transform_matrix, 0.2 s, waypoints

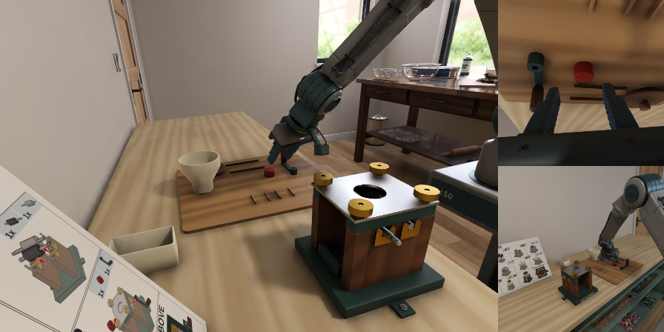R 557 -250 81, 15 -58 -80, 97 25 0, 47. Base. Camera 824 374 342, -25 -89 -39, -95 30 -6
matrix: -0.200 0.969 0.146 0.557 0.773 0.248 -0.584 -0.250 -0.602 -0.004 -0.798 0.081; gripper: 0.047
base: 0.000 0.000 0.000

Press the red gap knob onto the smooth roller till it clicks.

matrix: -0.200 0.969 0.147 0.559 0.773 0.248 -0.584 -0.253 -0.602 -0.003 -0.798 0.076
